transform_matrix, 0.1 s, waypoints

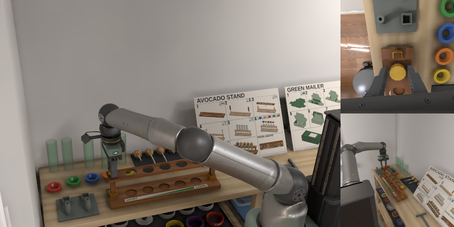R 543 -338 141, 0 0 -100, 4 -100 0, 38. Base. Camera 765 865 985, -30 -84 -45, -95 33 3
matrix: 0.999 0.041 -0.003 0.543 0.041 -0.999 -0.001 -0.338 -0.003 0.001 -1.000 0.141; gripper: 0.038
base: 0.000 0.000 0.000

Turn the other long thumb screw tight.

matrix: 0.603 0.798 -0.001 0.543 0.798 -0.603 -0.003 -0.338 -0.003 0.001 -1.000 0.142
